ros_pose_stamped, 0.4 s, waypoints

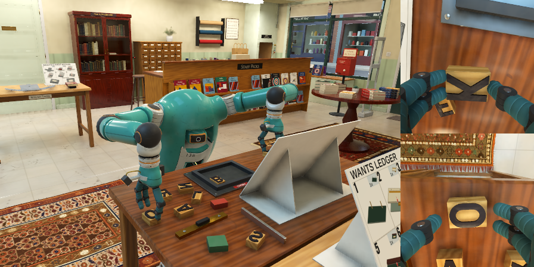R 586 -467 41, -1 0 -100, -100 -9 1, 60, tips 0 -39 145, 12 38 147, -12 38 147. L 521 109 90, 1 -1 -100, -99 -12 -1, 45, tips 0 32 145, 12 -31 146, -12 -31 146. Base. Camera 1309 -785 529, -79 54 -30, 56 83 2
right_pose: {position: {x: 0.5863, y: -0.4666, z: 0.0411}, orientation: {x: 0.738, y: -0.674, z: -0.005, w: 0.002}}
right_gripper: {position: 0.0605}
right_thumb: {thumb_x: 0.0000, thumb_y: -0.0391, thumb_z: 0.1455}
right_index: {index_x: 0.0115, index_y: 0.0384, index_z: 0.1467}
right_middle: {middle_x: -0.0115, middle_y: 0.0384, middle_z: 0.1467}
left_pose: {position: {x: 0.5209, y: 0.1094, z: 0.0895}, orientation: {x: 0.749, y: -0.663, z: 0.008, w: 0.000}}
left_gripper: {position: 0.0454}
left_thumb: {thumb_x: 0.0000, thumb_y: 0.0317, thumb_z: 0.1452}
left_index: {index_x: 0.0115, index_y: -0.0308, index_z: 0.1464}
left_middle: {middle_x: -0.0115, middle_y: -0.0308, middle_z: 0.1464}
base: {forward: 0.0000, left: 0.0000, turn_left: 0.000}

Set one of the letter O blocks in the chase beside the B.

right_pose: {position: {x: 0.5860, y: -0.4665, z: 0.0276}, orientation: {x: 0.741, y: -0.671, z: -0.005, w: 0.002}}
right_gripper: {position: 0.0457}
right_thumb: {thumb_x: 0.0000, thumb_y: -0.0311, thumb_z: 0.1455}
right_index: {index_x: 0.0115, index_y: 0.0305, index_z: 0.1468}
right_middle: {middle_x: -0.0115, middle_y: 0.0305, middle_z: 0.1467}
left_pose: {position: {x: 0.5207, y: 0.1097, z: 0.0892}, orientation: {x: 0.749, y: -0.662, z: 0.008, w: 0.001}}
left_gripper: {position: 0.0307}
left_thumb: {thumb_x: 0.0000, thumb_y: 0.0150, thumb_z: 0.1412}
left_index: {index_x: 0.0115, index_y: -0.0176, index_z: 0.1435}
left_middle: {middle_x: -0.0115, middle_y: -0.0177, middle_z: 0.1435}
